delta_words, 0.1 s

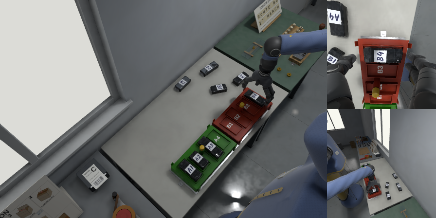R 453 1287 904, 0 100 0, 71 0 -70, 138, tips 0 -81 176, 15 79 178, -15 80 178. Base. Camera 1402, -5 84 54, 100 6 0

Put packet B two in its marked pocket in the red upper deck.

R left 20 up 10 away 24 cw 7 open 1t500500500i500500500m500500499
